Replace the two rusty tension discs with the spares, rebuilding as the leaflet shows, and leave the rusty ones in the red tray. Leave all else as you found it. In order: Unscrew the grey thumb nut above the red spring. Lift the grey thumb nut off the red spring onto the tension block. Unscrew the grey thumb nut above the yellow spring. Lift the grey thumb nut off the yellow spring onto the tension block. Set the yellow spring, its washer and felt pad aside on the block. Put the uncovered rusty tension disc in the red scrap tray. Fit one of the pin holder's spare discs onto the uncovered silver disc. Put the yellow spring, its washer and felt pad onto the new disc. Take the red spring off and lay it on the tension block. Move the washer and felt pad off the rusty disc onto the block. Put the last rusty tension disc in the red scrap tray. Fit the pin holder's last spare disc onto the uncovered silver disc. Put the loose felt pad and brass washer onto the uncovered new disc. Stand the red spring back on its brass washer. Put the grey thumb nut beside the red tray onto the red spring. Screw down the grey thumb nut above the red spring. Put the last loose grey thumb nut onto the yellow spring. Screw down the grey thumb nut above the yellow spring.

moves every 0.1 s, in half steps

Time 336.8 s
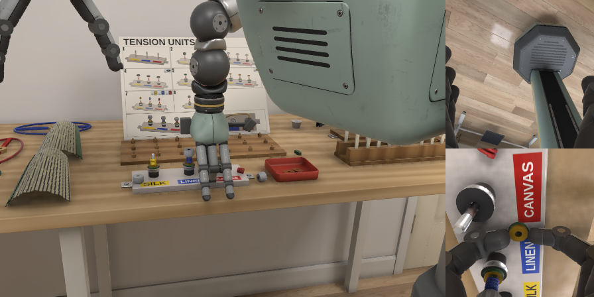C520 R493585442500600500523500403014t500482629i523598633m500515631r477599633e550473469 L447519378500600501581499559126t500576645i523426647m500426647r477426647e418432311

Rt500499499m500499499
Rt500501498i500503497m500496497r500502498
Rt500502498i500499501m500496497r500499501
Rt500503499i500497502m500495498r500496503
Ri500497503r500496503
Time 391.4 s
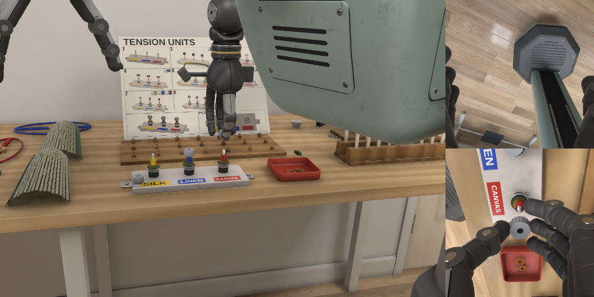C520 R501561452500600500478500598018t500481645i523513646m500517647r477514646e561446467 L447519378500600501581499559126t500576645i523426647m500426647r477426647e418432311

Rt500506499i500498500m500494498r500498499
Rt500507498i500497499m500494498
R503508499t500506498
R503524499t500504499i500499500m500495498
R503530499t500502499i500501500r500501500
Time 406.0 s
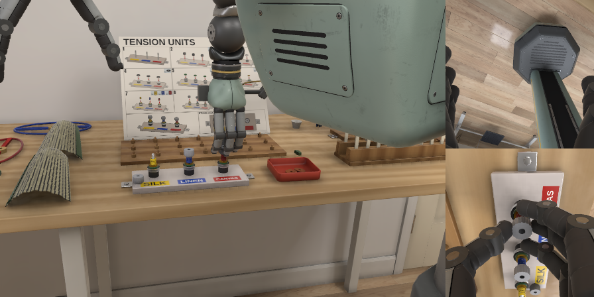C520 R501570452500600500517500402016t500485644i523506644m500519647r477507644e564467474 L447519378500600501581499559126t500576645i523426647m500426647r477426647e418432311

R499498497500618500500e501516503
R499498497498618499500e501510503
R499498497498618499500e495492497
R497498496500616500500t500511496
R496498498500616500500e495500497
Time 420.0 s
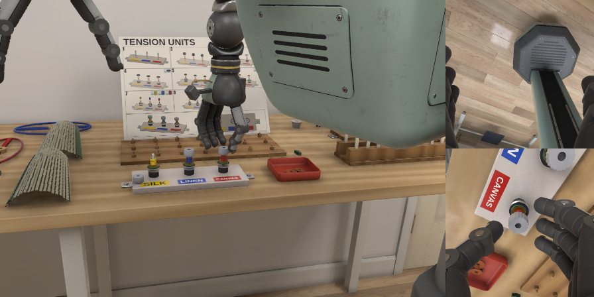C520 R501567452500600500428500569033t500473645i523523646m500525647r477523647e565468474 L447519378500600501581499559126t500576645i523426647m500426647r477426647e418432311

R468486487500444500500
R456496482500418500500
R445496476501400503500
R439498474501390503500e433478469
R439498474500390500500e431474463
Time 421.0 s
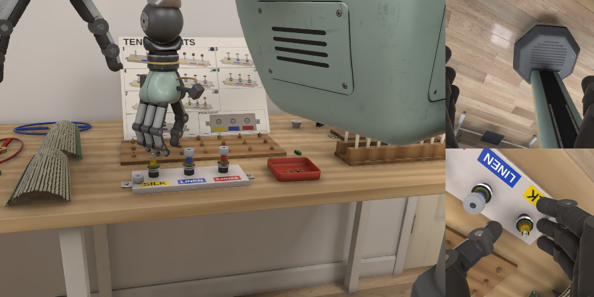C520 R470565440500600500453500411035t500473645i523525647m500525647r477525647e533456456 L447519378500600501581499559126t500576645i523426647m500426647r477426647e418432311

R443500476499394502500
R454506481501414503500
R469516486501438503500
R484528492499464502500e477532487
R497534496500488500500e488540501
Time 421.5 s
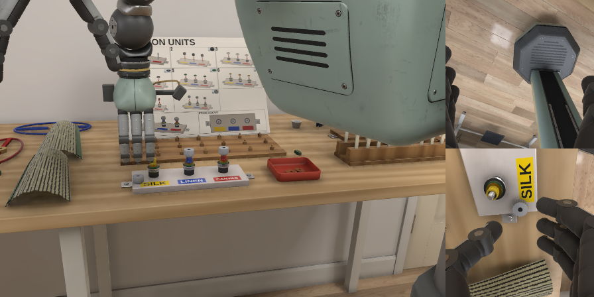C520 R458569435500600500522500402035t500473645i523525647m500525647r477525647e523457446 L447519378500600501581499559126t500576645i523426647m500426647r477426647e418431311

R504524500
R503506499
hold
hold
R500512500
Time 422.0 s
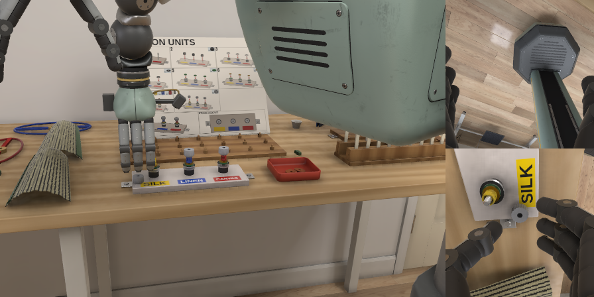C520 R458572435500600500522500403035t500473645i523525647m500525647r477525647e522460446 L447519378500600501581499559126t500576645i523426647m500426647r477426647e418431311

R499526502e493532501
R500530500e497544507
R501526498e495536502
R503522499e495522497
R503516499t500502500i500498500m500497500r500498500
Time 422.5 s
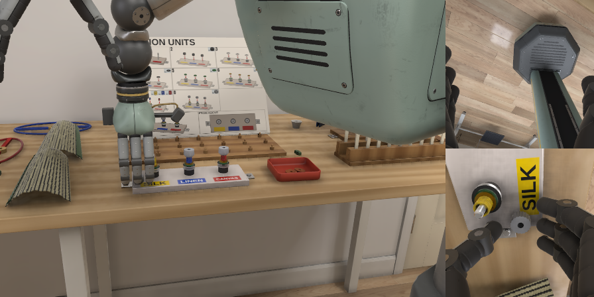C520 R458579435500600500522500403035t500473645i523525647m500525647r477525647e521468447 L447519378500600501581499559126t500576645i523426647m500426647r477426647e418432311

R503508499t500505500i500495500m500494500r500495500
R503502499500498500500t500505500
Rt500505500i500495500m500494500r500495500
R504500500499500502500t500505500i500495500m500494500r500495500
Rt500505500i500495500r500495500
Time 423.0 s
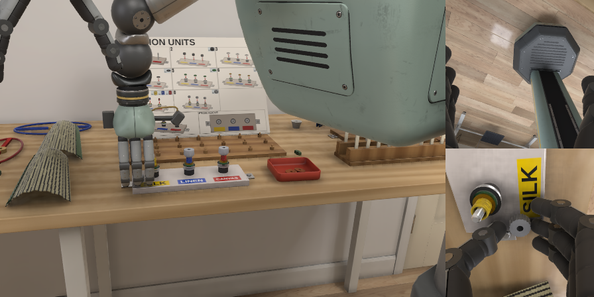C520 R458581435500600500523500403023t500478645i523519647m500518647r477519647e521468447 L447519378500600501581499559126t500576645i523426647m500426647r477426647e418432311

R503500499500502500500t500505500
Rt500506498i500497499m500496499r500497499
Rt500511496i500495498m500493497r500495498
Rt500514495i500494498m500491497r500494498
Rt500511496
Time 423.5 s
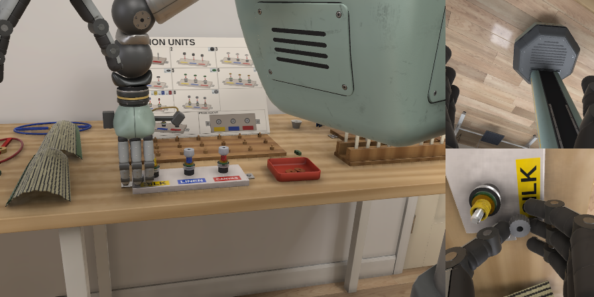C520 R458581435500600500522500402016t500483644i523512645m500517647r477513645e521469447 L447519378500600501581499559126t500576645i523426647m500426647r477426647e418432311

R504496500m500489497
R504480500t500508497m500491497
R502458501t500505498i500501500m500491497r500501500
R502430501500498500500t500503499m500492497
R504416500500492500500t500502500i500502501m500492498r500502501
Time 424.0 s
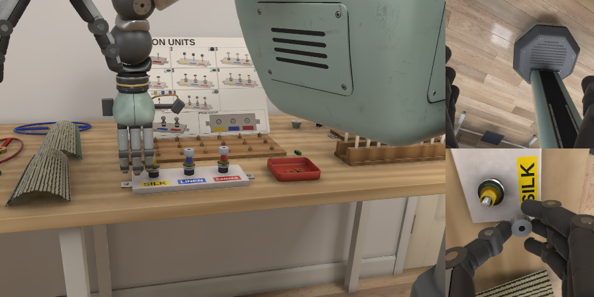C520 R458572435500600500523500403016t500484644i523511645m500518648r477511645e523463447 L447519378500600501581499559126t500576645i523426647m500426647r477426647e418432311

R505428503500470500500t500502500i500502501r500502501
R507454503500444500500m500490497e505454489
R508478506500420500500m500493498e500460485
R509494509500402500500t500503499e499468484
R511500510500396500500t500502499m500494498e501486494
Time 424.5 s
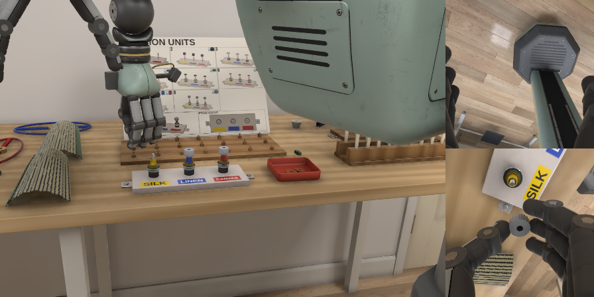C520 R459561437500600500573500432017t500482645i523512646m500517648r477513646e525450445 L447519378500600501581499559126t500576645i523426647m500426647r477426647e418431311

R511498510499392502500i500501501r500502501e505498504
R511498510499392502500t500501500i500502501m500495499e505494503
R511498510499392502500e504496502
R509498509499392502500e505500504
R509498509501394503500e505498504
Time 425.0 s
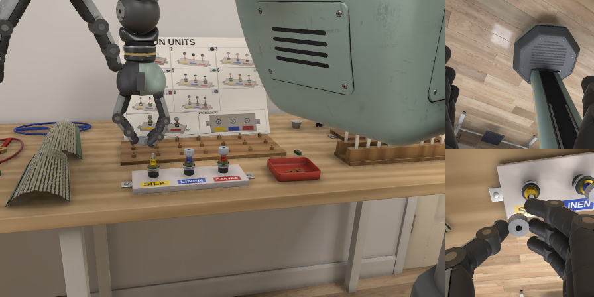C520 R461561439500600499596500527018t500480645i523514646m500516648r477514646e526449446 L447519378500600501581499559126t500576645i523426647m500426647r477426647e418432311

R511498510502394501500e503500504
R511498510500392500500e503500504
R511498510499392502500e503500504
R511498510499392502500m500497499e505498504
R512500508499396502500t500502499e500490496
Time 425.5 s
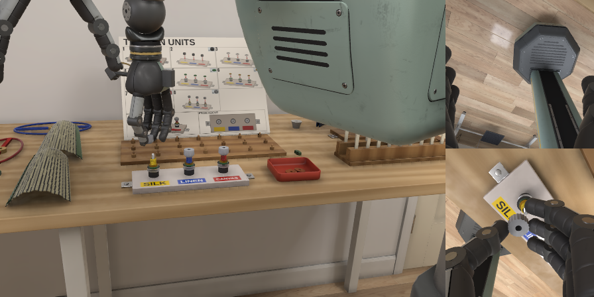C520 R463561442500600500527500596018t500480646i523514646m500516648r477514646e528447447 L447519378500600501581499559126t500576645i523426647m500426647r477426647e418431311

R510498507501404503500e496480485
R508498506502424501500e494484484
R507498503500446500500r500501500
R504498502500474500500
R504498502500492500500m500496498
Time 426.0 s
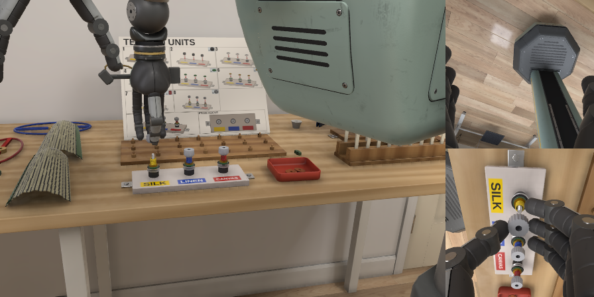C520 R465561443500600500467500594018t500480645i523514646m500516648r477515646e528443445 L447519378500600501581499559126t500576645i523426647m500426647r477426647e418431311

Rt500503499
Rm500495498r500499500
Rt500505499i500499500
Rr500498499
R503508499t500505498m500494498
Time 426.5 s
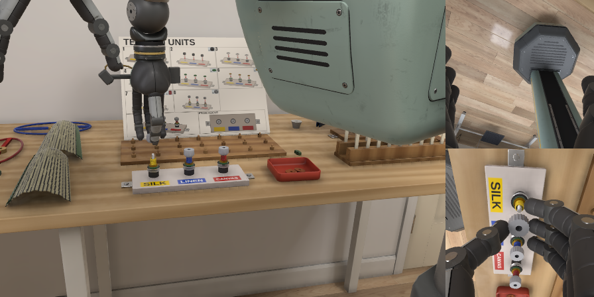C520 R465561444500600500466500594017t500481645i523514646m500516647r477514646e528443445 L447519378500600501581499559126t500576645i523426647m500426647r477426647e418431311

R504524500t500504499m500495499r500499500
R506532501t500503499
R504526502i500501500m500495499r500501501
R503520499t500502499r500501500
R503516499m500495498
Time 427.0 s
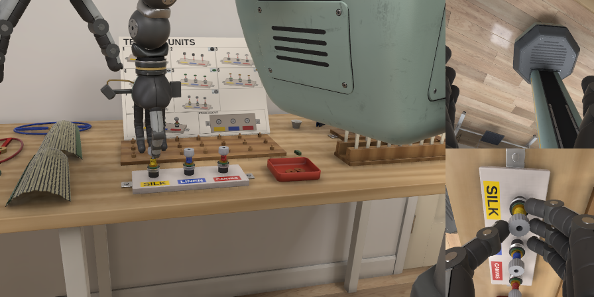C520 R465569444500600500466500594017t500481645i523514646m500516648r477514646e526448445 L447519378500600501581499559126t500576645i523426647m500426647r477426647e418431311

R503510499t500501500
Rm500496499
Rt500504499i500499500m500495499
Rt500505499r500499500
hold
R503502499500526500500t500508497i500498499m500493497r500497499
R503500499500572500500t500513495i500495498m500490496r500495498
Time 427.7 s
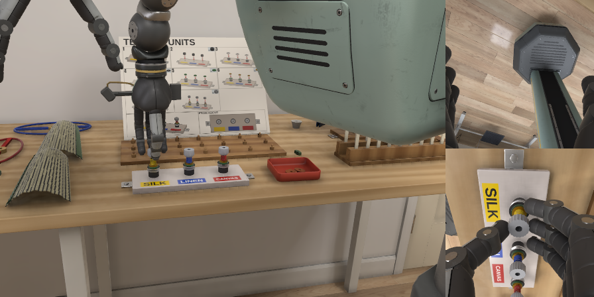C520 R465570444500600500473500596016t500481645i523513646m500516647r477513646e526449446 L447519378500600501581499559126t500576645i523426647m500426647r477426647e418431311

R504500497500604500500t500516494i500494498m500488496r500494498e519548540
R503500499500614500500t500515494i500495498
R502500501500616500500m500486495r500497499
R502500501500618500500i500498499
R502500501500616500500
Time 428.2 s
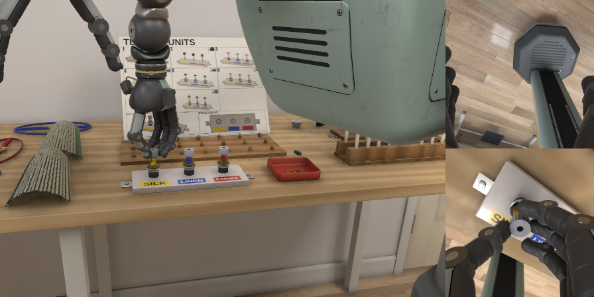C520 R465570443499600500570500571015t500483644i523507644m500517647r477507644e530460454 L447519378500600501581499559126t500576645i523426647m500426647r477426647e418431311

R502500501498616499500
R500498500498616499500
R500498500501616498500e500524504
R502500501501614498500
R502500501500616500500
